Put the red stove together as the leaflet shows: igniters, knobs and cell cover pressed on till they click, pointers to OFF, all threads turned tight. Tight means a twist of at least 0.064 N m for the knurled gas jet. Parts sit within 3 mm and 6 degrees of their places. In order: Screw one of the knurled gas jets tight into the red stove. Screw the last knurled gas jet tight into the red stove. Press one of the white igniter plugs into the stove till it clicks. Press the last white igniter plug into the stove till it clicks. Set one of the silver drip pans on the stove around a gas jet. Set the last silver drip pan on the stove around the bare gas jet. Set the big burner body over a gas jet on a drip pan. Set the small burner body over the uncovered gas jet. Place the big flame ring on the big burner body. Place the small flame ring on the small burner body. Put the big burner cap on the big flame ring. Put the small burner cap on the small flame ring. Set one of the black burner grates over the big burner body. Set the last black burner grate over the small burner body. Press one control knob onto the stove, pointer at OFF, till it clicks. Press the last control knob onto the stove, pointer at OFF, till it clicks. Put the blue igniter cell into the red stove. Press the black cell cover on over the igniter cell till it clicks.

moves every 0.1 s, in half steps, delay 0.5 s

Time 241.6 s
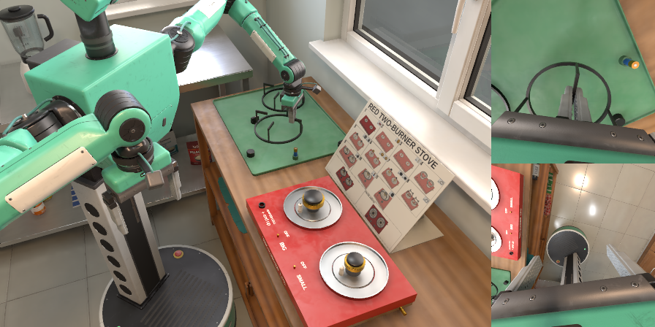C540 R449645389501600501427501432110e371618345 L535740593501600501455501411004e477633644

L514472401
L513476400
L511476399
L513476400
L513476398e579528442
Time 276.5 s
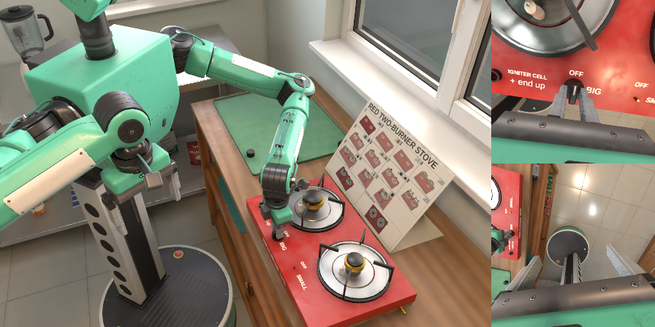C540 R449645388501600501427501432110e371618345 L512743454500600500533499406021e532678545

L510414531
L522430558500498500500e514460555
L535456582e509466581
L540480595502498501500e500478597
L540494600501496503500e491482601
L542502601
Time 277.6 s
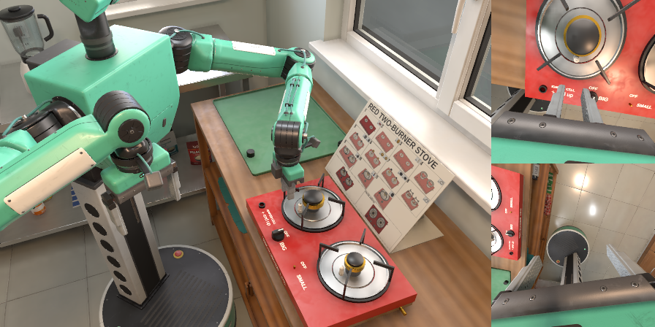C540 R449645388501600501427501432110e371618345 L522723477500600500535500406028e534665570

L545500598e461470575
L548500597500498500500e459472569
L549500595500496500500e461472561
L549500595
L548500592502498501500
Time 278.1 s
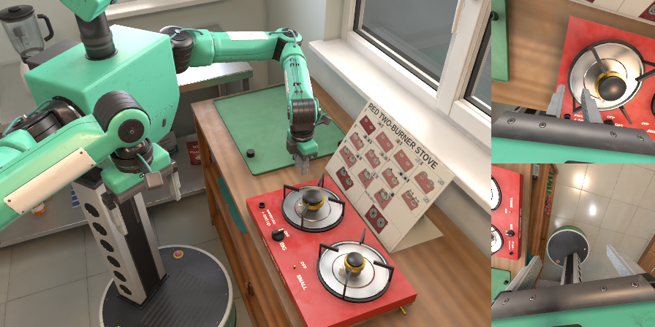C540 R449645388501600501427501432110e371618345 L535723504500600500537500407028e526660597

L548500592502496501500
L552500594500496500500
L552500592
L555500591501498498500
L557500588501496498500
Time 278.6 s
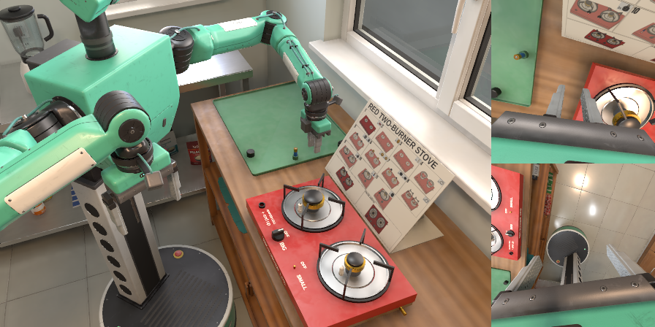C540 R449645388501600501427501432110e371618345 L549724530500600499540499408028e514652616

L560504585500496500500
L561510583
L559528573501498498500
L554552560501496498500
L541572541e524518476
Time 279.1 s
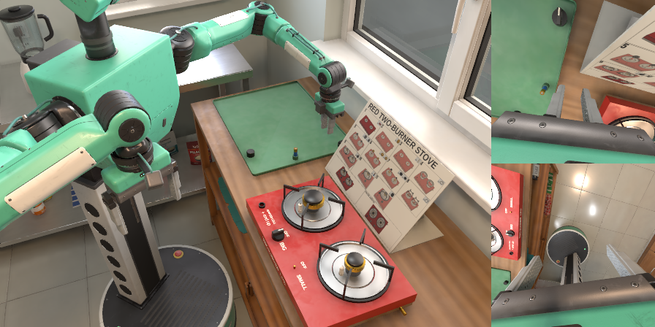C540 R449645389501600501427501432110e371618345 L563725556500600500542500409028e505648626

L525584522
L512572508
L500554500
L496526498
L496508498
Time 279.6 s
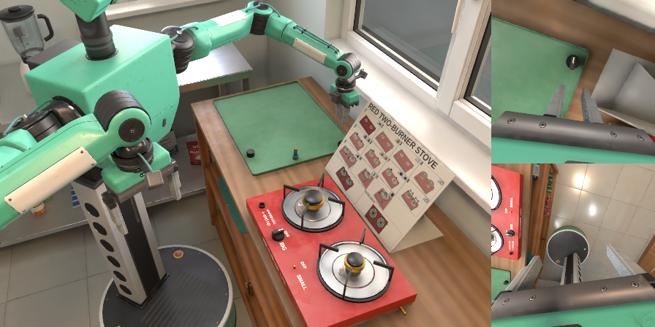C540 R449645389501600501427501432110e371618345 L580732577500600499545500411028e505649626

hold
hold
hold
hold
L498496499
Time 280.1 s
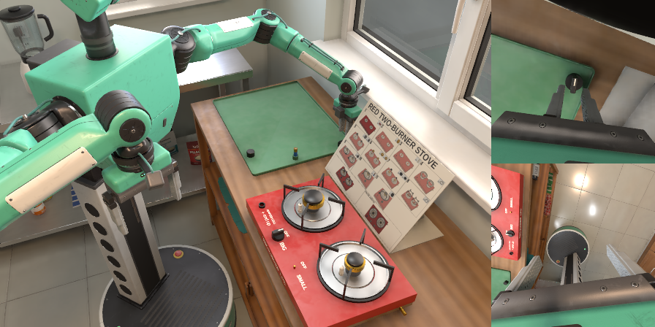C540 R449645389501600501427501432110e371618345 L584749580500600500545500411028e509654622

hold
L498496499
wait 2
L495510496500498500500
L494526495
L494534495500498500500
L495532496
L496530498
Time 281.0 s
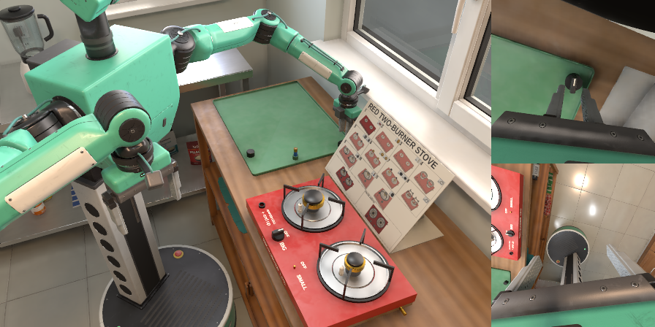C540 R449645389501600501427501432110e371618345 L584749580500600500545500411028e509654621

L498524499
L498512499
hold
hold
L497496501501498498472
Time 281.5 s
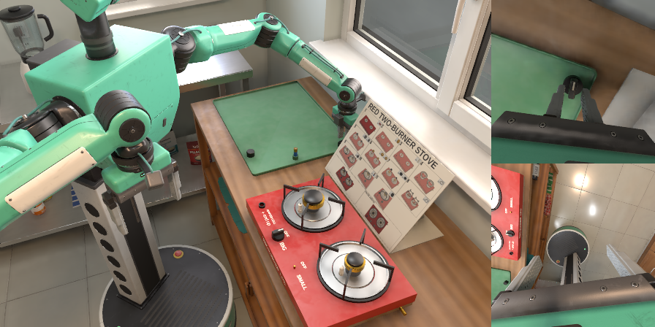C540 R449645389501600501427501432110e371618345 L583757579500600500547500412028e511657619

hold
L498498499500500500500
hold
L496496498
L496482498
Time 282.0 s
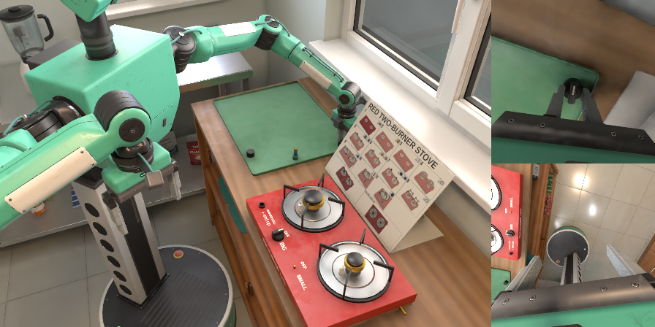C540 R449645389501600501427501432110e371618345 L583759579500600500547500412028e511659618

L497468501
L497462501
L497466501
L498480499
L498492499
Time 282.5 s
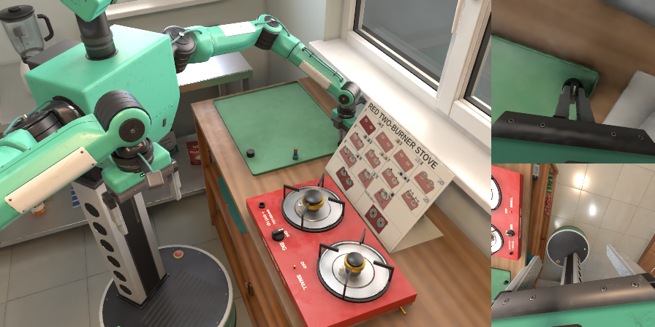C540 R449645389501600501427501432110e371618345 L583759579500600500547500412011e511658619

hold
hold
L498474499
L496446500
L491420500
